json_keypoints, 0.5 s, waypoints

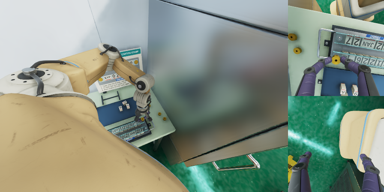R -3 -304 596, 0 0 -100, 0 100 0, 126, tips 0 -74 146, 0 74 147. L 277 261 924, 0 0 -100, -97 22 0, 20, tips 0 19 146, 0 -18 146. Base. Head 43 50. Camera 69 53 1519, 46 44 -77, 68 -73 0
{"right": {"points": [-2.7, -303.5, 716.5, -2.9, -376.7, 596.6, -3.0, -230.6, 596.3], "thumb": [0.0, -74.5, 146.1], "index": [0.0, 73.7, 146.7]}, "left": {"points": [277.3, 260.4, 1043.8, 257.8, 265.1, 923.9, 296.4, 256.2, 923.8], "thumb": [0.0, 18.6, 145.5], "index": [0.0, -17.6, 146.3]}, "base": [0.0, 0.0, 0.000], "head": [0.754, 0.880]}

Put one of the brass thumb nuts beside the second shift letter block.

{"right": {"points": [-2.7, -303.7, 716.4, -3.0, -376.9, 596.5, -3.0, -230.8, 596.3], "thumb": [0.0, -74.4, 146.1], "index": [0.0, 73.6, 146.8]}, "left": {"points": [277.1, 260.3, 1036.4, 264.8, 263.3, 916.4, 289.2, 257.7, 916.3], "thumb": [0.0, 8.0, 141.6], "index": [0.0, -1.7, 140.3]}, "base": [0.1, 0.0, 0.000]}
